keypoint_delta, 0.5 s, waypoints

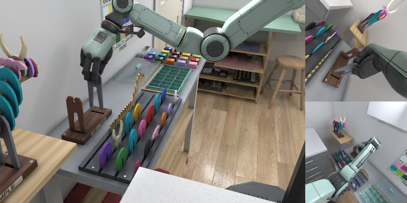R -187 424 895, -25 96 7, -40 -4 -91, 2, tips 20 46 148, 30 67 150, 8 67 149, -13 52 67. Base. Camera 580, 2 50 87, 100 -3 0

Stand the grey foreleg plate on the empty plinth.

R499521516497500493502501500t501509497i499495498m500495498r500500500 B500500500
